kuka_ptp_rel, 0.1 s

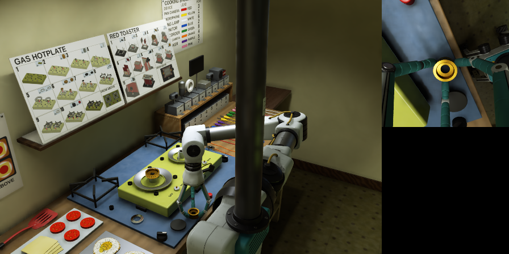R joints 106 90 -111 124 -95 84 90, 338 -366 30, 0 0 -100, -57 82 0, 39, tips 0 -26 199, 22 13 199, -23 13 199. Torso joints 342. Base. Camera -215 536 914, 47 -76 -44, -85 -52 -1

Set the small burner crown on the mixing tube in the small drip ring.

PTP_REL {A1 0.97, A2 0.18, A3 1.58, A4 0.22, A5 1.38, A6 2.14, A7 -0.04}
GRIP(24.5)
